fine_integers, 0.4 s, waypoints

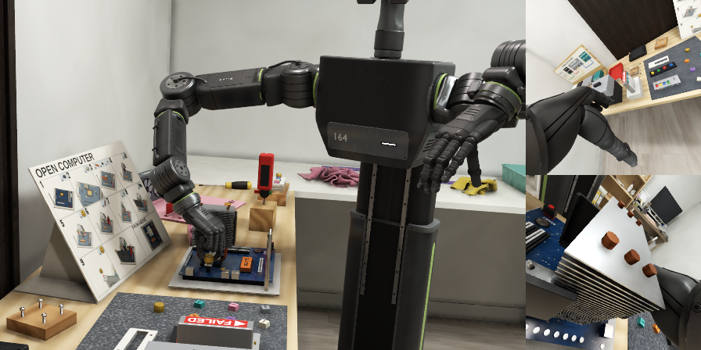R 346 -255 62, 0 1 -100, -28 96 0, 7, tips 9 25 105, 17 52 105, 5 37 62, -8 34 55, -18 34 50. L 494 294 351, 0 0 -100, -87 50 0, 81, tips 13 10 103, 18 -89 104, 3 -90 105, -11 -90 102, -24 -88 86. Base. Camera 1341 517 513, -82 -53 -20, -55 83 6
34565,-25487,6232,-4408,31061,87,670,883,2532,10502,1742,5228,10533,528,3696,6154,-799,3384,5527,-1773,3393,4967,49388,29435,35078,-15695,27212,-47,8060,1266,1036,10330,1774,-8905,10425,334,-8955,10524,-1054,-9009,10211,-2367,-8788,8574,0,0,0

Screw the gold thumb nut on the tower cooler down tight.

34505,-25493,6199,-4271,31150,111,1459,1123,1936,10528,1435,5938,10551,526,3690,6156,-803,3318,5502,-1759,3392,4971,49371,29437,35084,-15741,27140,-87,8060,1266,1036,10330,1774,-8905,10425,334,-8955,10524,-1054,-9009,10211,-2367,-8788,8574,11,15,3
